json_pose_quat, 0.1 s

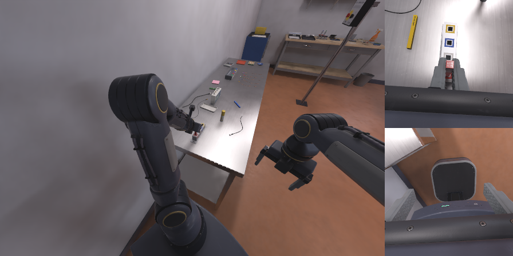R 376 28 1126, 0 0 -100, 0 -100 0, 110. L 409 465 1008, 62 24 -74, 37 -93 0, 9. Base. Camera 26 63 1556, 47 53 -71, 75 -66 0
{"right": {"position": [0.376, 0.028, 1.126], "rotation": [0.001, 1.000, 0.001, -0.001], "gripper": 0.110}, "left": {"position": [0.409, 0.465, 1.008], "rotation": [0.066, -0.917, -0.176, -0.351], "gripper": 0.009}, "base": [0.000, 0.000, 0.000]}

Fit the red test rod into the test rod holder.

{"right": {"rotation": [0.000, 1.000, 0.000, 0.000]}, "left": {"position": [0.410, 0.466, 1.024], "rotation": [0.068, -0.917, -0.176, -0.351], "gripper": 0.000}}
